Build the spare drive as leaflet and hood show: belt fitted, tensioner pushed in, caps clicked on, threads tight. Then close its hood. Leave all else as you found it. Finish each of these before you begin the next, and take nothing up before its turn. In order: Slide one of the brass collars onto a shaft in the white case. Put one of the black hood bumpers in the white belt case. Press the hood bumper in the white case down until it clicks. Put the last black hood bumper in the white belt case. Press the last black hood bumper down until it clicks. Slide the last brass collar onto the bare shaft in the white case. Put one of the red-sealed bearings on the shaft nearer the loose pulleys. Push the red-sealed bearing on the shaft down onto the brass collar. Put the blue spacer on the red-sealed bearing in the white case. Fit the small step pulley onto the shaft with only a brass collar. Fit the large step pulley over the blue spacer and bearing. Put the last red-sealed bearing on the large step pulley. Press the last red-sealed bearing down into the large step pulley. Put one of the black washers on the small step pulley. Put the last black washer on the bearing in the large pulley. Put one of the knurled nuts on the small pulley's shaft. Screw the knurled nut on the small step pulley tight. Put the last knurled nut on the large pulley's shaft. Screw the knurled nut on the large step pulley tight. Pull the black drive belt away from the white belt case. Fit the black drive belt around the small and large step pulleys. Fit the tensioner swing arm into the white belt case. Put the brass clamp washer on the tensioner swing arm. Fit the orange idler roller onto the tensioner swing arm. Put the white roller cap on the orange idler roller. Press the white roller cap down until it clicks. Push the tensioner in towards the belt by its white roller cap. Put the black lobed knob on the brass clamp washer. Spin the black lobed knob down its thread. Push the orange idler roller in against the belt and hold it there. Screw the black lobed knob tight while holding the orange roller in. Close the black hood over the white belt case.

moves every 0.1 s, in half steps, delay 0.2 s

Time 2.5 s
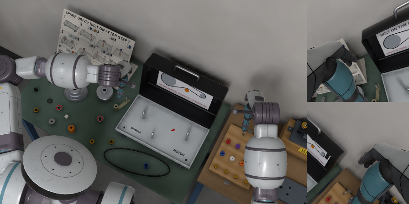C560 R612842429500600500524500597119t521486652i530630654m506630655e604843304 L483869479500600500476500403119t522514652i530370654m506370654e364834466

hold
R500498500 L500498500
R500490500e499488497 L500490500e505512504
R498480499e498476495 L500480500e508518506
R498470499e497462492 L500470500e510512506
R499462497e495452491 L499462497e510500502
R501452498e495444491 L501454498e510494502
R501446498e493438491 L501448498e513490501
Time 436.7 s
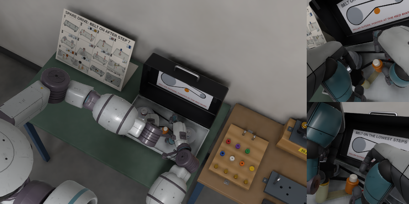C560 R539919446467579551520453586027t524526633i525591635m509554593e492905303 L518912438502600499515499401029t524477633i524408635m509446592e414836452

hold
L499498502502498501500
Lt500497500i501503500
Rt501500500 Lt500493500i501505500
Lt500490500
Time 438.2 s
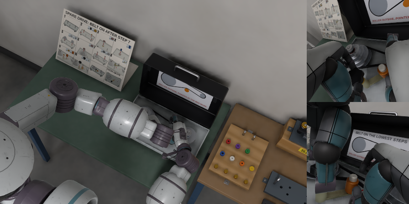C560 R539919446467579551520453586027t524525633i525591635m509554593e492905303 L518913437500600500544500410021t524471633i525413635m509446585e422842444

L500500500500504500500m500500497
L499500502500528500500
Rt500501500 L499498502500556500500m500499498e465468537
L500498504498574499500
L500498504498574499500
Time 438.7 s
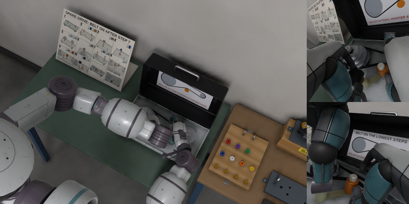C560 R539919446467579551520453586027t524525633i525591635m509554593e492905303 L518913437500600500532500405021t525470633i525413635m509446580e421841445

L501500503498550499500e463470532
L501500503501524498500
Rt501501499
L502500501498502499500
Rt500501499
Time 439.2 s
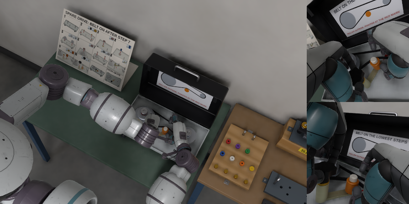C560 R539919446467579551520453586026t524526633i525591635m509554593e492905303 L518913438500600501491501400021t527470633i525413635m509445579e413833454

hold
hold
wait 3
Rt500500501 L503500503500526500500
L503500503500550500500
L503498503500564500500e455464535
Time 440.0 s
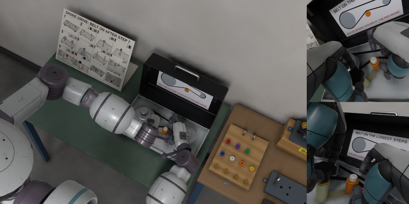C560 R539919446467579551520453586026t524526633i525591635m509554593e492905303 L518913438500600500491500400021t527470633i525413635m509445579e412833454

L503498503498562499500
L504498502498542499500t498473489m500499499
hold
Rt500500499
hold
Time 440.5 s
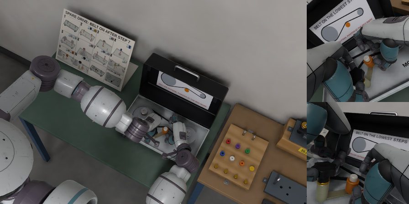C560 R539919446467579551520453586026t524526634i525591635m509554593e492905303 L518913438499600501451500413021t529471633i525413635m509445579e404827460

hold
hold
L504500500498542499500e473474517
L506500500498574499500
L504498502499564497500
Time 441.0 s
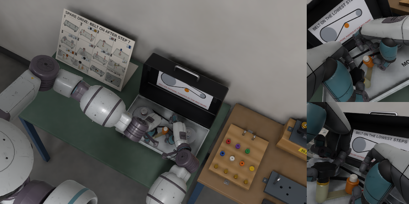C560 R539919446467579551520453586027t524525633i525591635m509554593e492905303 L518913438499600500450500413022t529471633i525413635m509444579e403827461

L504498500499530497500t495473489
Rt500500501
hold
hold
Rt500501500
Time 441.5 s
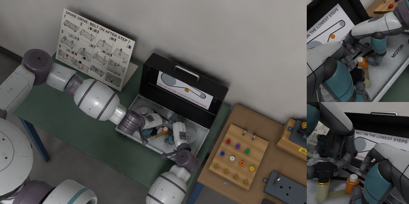C560 R539919446467579551520453586027t524525633i525591635m509554593e492905303 L518913438500600501424500434022t530471633i525413635m509444579e397822464

hold
hold
L505500498500542500500e486468512
L505500498500572500500
L503498499498560499500t493473489i506528486
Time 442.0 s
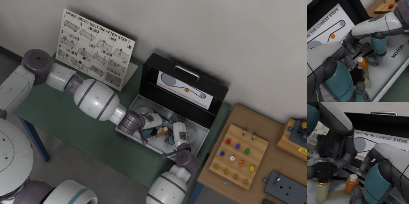C560 R539919446467579551520453586027t524525634i525591635m509554593e492905303 L518913438500600500425500434022t530471633i525413635m509444579e397822464

L503498499498530499500
Rt500501499 L503500497498512499500
L500498511i490515493
Lt499479492i488508497
Lt501489496i495505498
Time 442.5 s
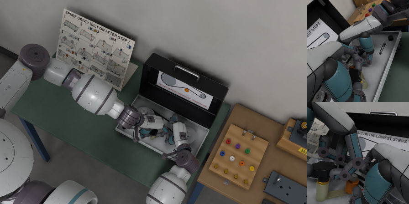C560 R539920446467579551521453586026t524526633i525591635m509554593e492905303 L519913436500600501407500463014t523468632i541424632m509444579e394816467

Lt504502500i508505498
Rt500499501 Lt504503500i509505498
Lt501503501i505504498
Lt498501500i501502499
Lt497501500i500500499m500500501
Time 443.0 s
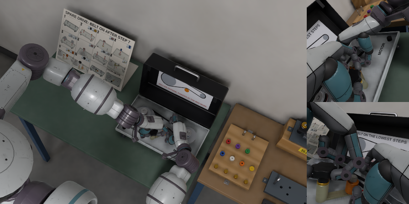C560 R539919446467579552520453586026t524526633i525591635m509554593e492905303 L519912436500600501406501465017t525470634i540421634m509444579e394816467

Lt497506501i493489501m500501506
Lt496509504i487485501m500500507
Lt496509504i481486500m500500507
R499500502t500501499 Lt499504502i484491499m500500507
Lt501499498i494499500m500501506
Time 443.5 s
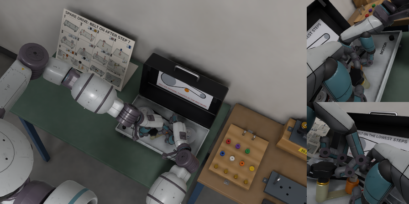C560 R539920446467579551520453586027t524525634i525591635m509554593e492905303 L519912438500600501407500464028t523477636i536411635m509445584e394816467

Lt502496497i500503501m500501505
Lt502496496
Lt501497497
Rt500501500 Li500501500
hold
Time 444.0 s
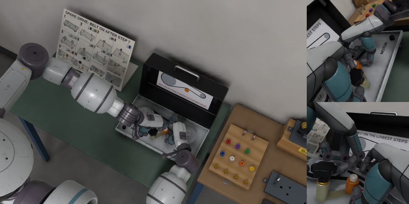C560 R539920446467579551520453586027t524525633i525591635m509554593e492905303 L519913438500600500407500464031t524478635i524407635m509446592e393816467

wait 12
Rt500501499
hold
hold
hold
hold
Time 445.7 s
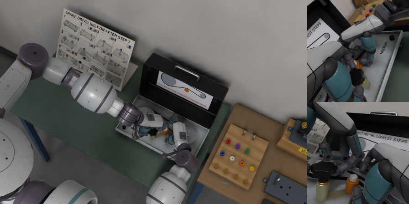C560 R539920446467579551520453586026t524526633i525591635m509554593e492905303 L519913438500600500407500464029t524476633i524407635m509446592e393816467

L499500502499464502500e512520492
L497500501499434502500t500499500i500502500
L499500497500444500500t501500500i500505500
Rt500500501 L500498500503474499500t500501500
Lt500501500i501505500
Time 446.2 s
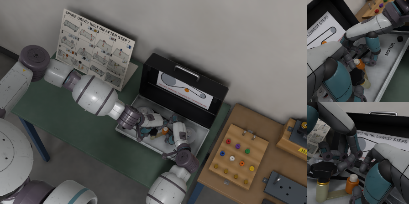C560 R539920446467579551520453586026t524526633i525591635m509554593e492905303 L518913438500600499417499444029t524476633i524408635m509446592e395820466

Li500501500
Lt500493499i501506498m500500499
Lt501483496i502515494m500500496
Lt502474492i504524489
Lt503474491i505525488m500500496
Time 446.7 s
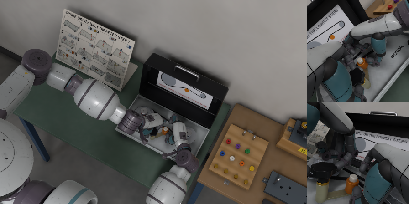C560 R539919446467579551520453586026t524526634i525591635m509554593e492905303 L518912438500600500424500435026t524475633i525412635m509446592e396822464

Lt503473490i505527487m500500496
Rt500500499 Lm500500496
L500500500m500500496
Lm500500496
Rt500501500
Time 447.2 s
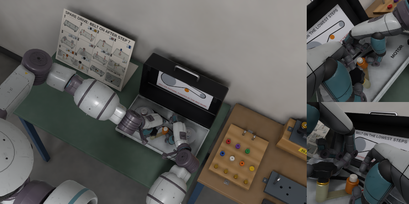C560 R539919446467579551520453586027t524525634i525591635m509554593e492905303 L518913438500600500424500435021t524471633i525414634m509445586e396822464

Lm500500496
L500500500500506500500
L502500501500538500500e488470512
L502500501500576500500m500499499
L502500501500572500500
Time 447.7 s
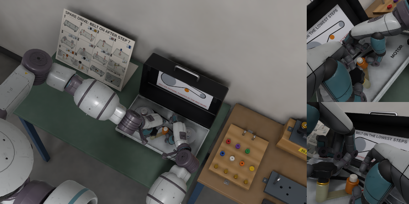C560 R539919446467579551520453586026t524526633i525591635m509554593e492905303 L518913438500600500423500436021t525471633i525414634m509445580e396822465

L503500497498540499500
Lt491474490
hold
hold
L502500494500524500500e507472503
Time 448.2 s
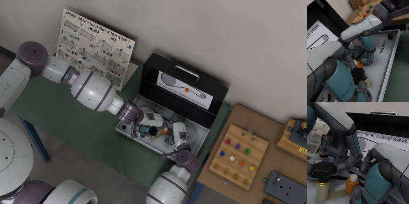C560 R539919446467579551520453586026t524526633i525591635m509554593e492905303 L518912439500600500405500469021t535471633i525414635m509445579e393814467

L502502494500540500500
L502502494500536500500t489474489
hold
hold
hold
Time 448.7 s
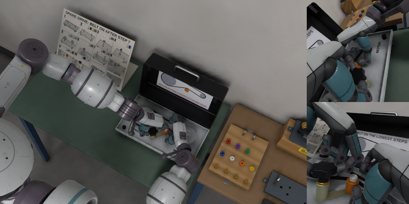C560 R539919446467579551520453586026t524526633i525591635m509554593e492905303 L519912439500600501402500482021t535471633i525413635m509445579e394810468

Lt496487496i503516494
Lt501500500i500501500
Lt500501500i500500501
Li500499500
Lt498500500
Lt499501500i500500499
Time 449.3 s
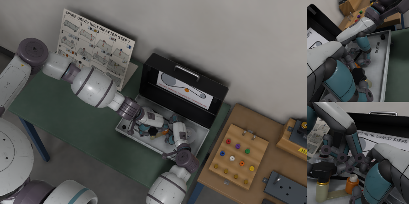C560 R539919446467579551520453586026t524526633i525591635m509554593e492905303 L519912439500600500401500485024t537472633i525411636m509445579e394809468

Lt500504501i500497499
Lt500505501
Lt500503500i500497499
Lt498500499m500501503
Lt494499499i499500500m500501507
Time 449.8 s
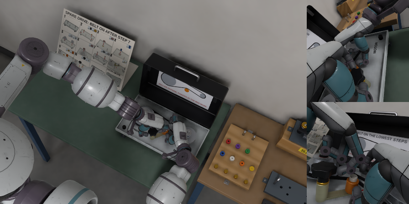C560 R539919446467579551520453586026t524526633i525591635m509554593e492905303 L519913438500600500401500487028t536475634i525409635m509445579e395808468

Rt501501499 Lt492500500i500501501m500502509
Lt492500500i500501500m500501509
Lm500500507
Lt497500500
hold
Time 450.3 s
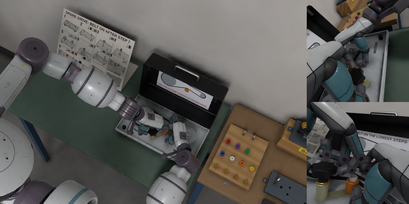C560 R539919446467579551520453586026t524526633i525591635m509554593e492905303 L519913438500600500401500487029t529476633i524407635m509446587e395808468

L500500500500494500500
L498500499500464500500e493536495
L496502498500432500500
L497502497500408500500e513576479
Rt499500500 L499500497500398500500e540570471
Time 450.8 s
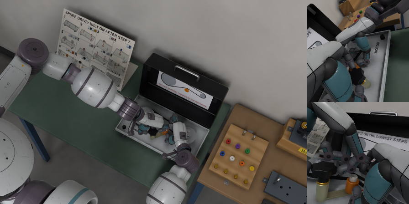C560 R539919446467579551520453586026t525526633i525591635m509554593e492905303 L519912439499600500402500478029t525476633i524408635m509446592e394811468

L502498496502392501500e561560462
L500502494502392501500
L500502494503392503500t499500500e584558444
L500502494503394503500
L502500496503422503500e567536452
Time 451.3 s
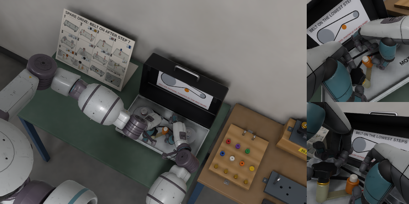C560 R539919446467579551520453586027t524525633i525591635m509554593e492905303 L518912438500600498445499416029t525476633i524408635m509446592e402828460

L501504498503462503500m500500501
L501500503
Rt500501501
hold
hold
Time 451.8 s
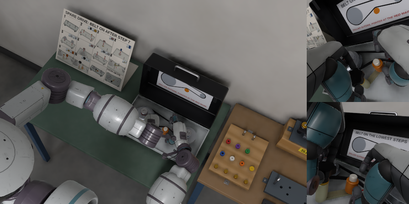C560 R539919446467579551520453586027t524525633i525591635m509554593e492905303 L518913438500600500505500400029t524476633i524408635m509446593e415836451

Lt500496500i500504500
Lt500493500i500505500
Lt500491500
Rt501501499 Lt500500499i500501500
Lt501490496i502511496m500500497
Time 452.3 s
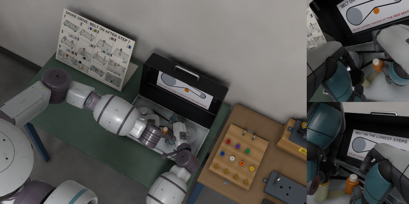C560 R539919446467579551520453586027t524525634i525591635m509554593e492905303 L518913437500600500505500400026t524474633i525410635m509446593e415836451

Lt502480492i504521491m500501496
Lt503473490i505526488
Rt501501500 Lm500500496
Lt503472489i505526488m500500496
Lm500500496
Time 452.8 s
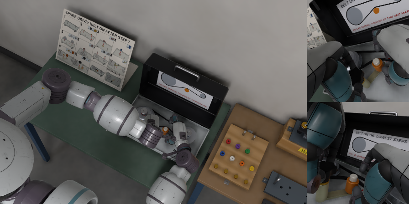C560 R539920446467579551520453586026t524526633i525591635m509554593e492905303 L518913437500600500505500400021t524471633i525413634m509447590e415836451

Rt500502499 Lm500500496
Lm500500496
hold
Lm500499497
L504498502500508500500
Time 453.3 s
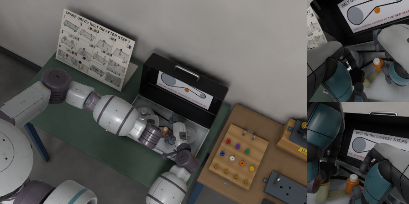C560 R539919446467579551520453586026t524526633i525591635m509554593e492905303 L518913437500600500506500400020t526470633i529413635m509446583e415836451

L504498502500530500500
L503500503498550499500m500499498
L506498502498562499500e457464536
L506498502498558499500
Rt500501500 L506500500498540499500
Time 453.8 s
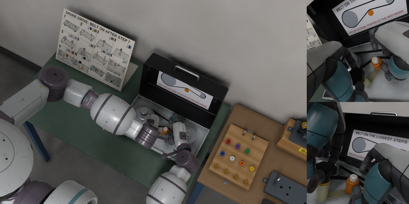C560 R539919446467579551520453586026t524526633i525591635m509554593e492905303 L517913438500600500491500400021t530470633i528413635m509445580e411834454

hold
hold
L498500499
hold
Lt495473489i502527487m500499500
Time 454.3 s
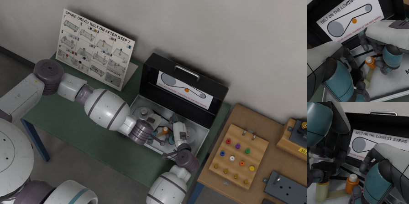C560 R539920446467579551520453586026t525526633i525591635m509554593e492905303 L519913438500600500466500406021t531470633i529413635m509445579e407830458

L498500499500508500500
Rt500500499 L497500501500522500500
L497500501500532500500
L494500504500524500500t497474488
Le485488511
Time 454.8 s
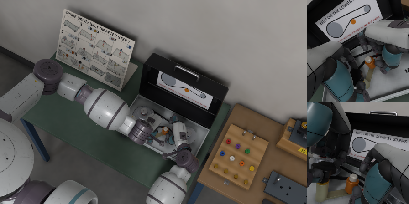C560 R539920446467579551520453586026t524526633i525591635m509554593e492905303 L519913437500600500461500408020t530469633i529413635m509444579e406830458

Rt500500501 L491498507499504497500t498476489i501524488
hold
Lt497479492i500522490
Lt498490497i500510497
Lt500500499i501501500
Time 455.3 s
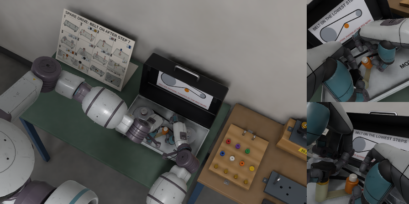C560 R539920446467579551521453586026t524526633i525591635m509554593e492905303 L519913437500600500452500412018t531467633i529415634m509444579e405828460

Lt500500499i501500500
Lt499500499i501500499
Li500500499
Lt498501499i500500499
Lt497506501i499495500m500501502
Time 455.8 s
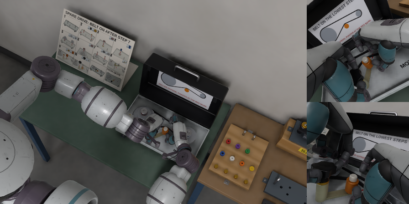C560 R539920446467579551520453586026t524526633i525591635m509554593e492905303 L519912437500600500451500413021t533470633i529413635m509444579e404827460

Lt493507501i498494500m500501507
Lt491507501i496495500m500500507
Lt491504499i496498500m500500507
Lt497500499i497501500m500500507
Lt501498499m500501506
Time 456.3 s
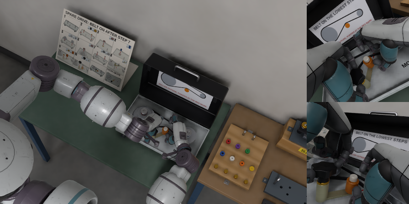C560 R539919446467579551520453586026t524526633i525591635m509554593e492905303 L518912438500600500452500412031t526477634i527407635m509445584e403827460

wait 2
Lm500500501
R500500500
R502500496
R506498492 L500498500
R508494486 L500490500
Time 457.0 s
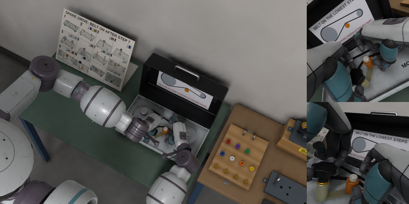C560 R539919446467579551520453586026t524526633i525591635m509554593e492905303 L518912438500600500452500412030t524477633i524408635m509446593e403827460

R510486482e500500489 L500476500
R510470480e505498489 L502456501
R510452480e512496488 L500440500
R510434482e521492487 L500424500
R507426483e524490490 L500426500
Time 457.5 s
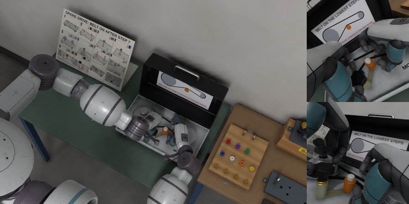C560 R541917443467579552521453586026t524526633i525591635m509554593e493905301 L518908438500600500452500412030t525477633i524408635m509446593e403825461

R505426487e524490495 L503438499
R506440490e520492498 L500458500
R502468494
L501492503
hold
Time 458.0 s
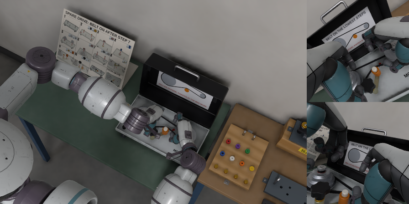C560 R542900439467579551520453586026t524526633i525591635m509554593e498903298 L518892438500600500452500412030t525477633i524408635m509446593e402817464

hold
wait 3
R502500501
hold
hold
hold
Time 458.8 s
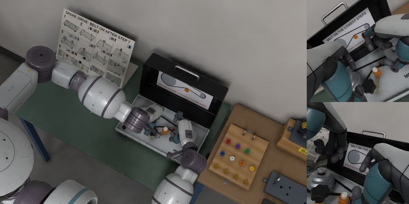C560 R542898439467579551520453586026t524526633i525591635m509554593e499903299 L518891438500600500452500412030t525477633i524408635m509446593e402816464

Li500499501
Lt500503507i499494509
Lt500514516i497482517
Lt499527519i497471516
Lt499531512i499476509
Lt498523503i500483501
Lt498511499
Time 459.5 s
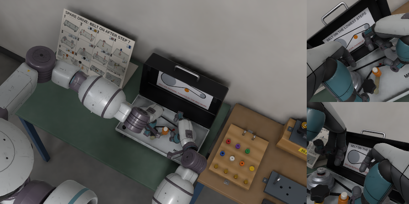C560 R543898439467579551520453586026t524526633i525591635m509554593e499903299 L518891438500600500452500412063t524497652i521381653m509446593e402816464

Lt498504499
hold
R504494495496500498500 L501490503498500499500t499497501i500502501
R517472481490498492500 L505460513494500493500t500493501i500506501
R534452464483498484500 L514428530493498486500t500490501i500509501e470470516
R550446447478496480500 L523414553490498483500t500488501i500510501e464466518
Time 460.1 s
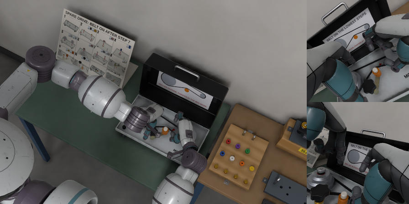C560 R543898438468580550520454587026t524526633i525591635m509554593e499902298 L518890438501600499452500412083t521512652i521373654m509446593e402816464

R558458433474496479500 L533418568487498479500t500490500i500510500e465472516
R563468426474496479500 L539428583487498479500i500510500e466484514
R564468425475494481500 L541432589488498478500t500498498i500510500e469488511
R562468424477494482500 L537436593489498478500t500499498i500510500e473490508
R557468420478494485500 L535440594490500476500t500495500i500511500e473494508
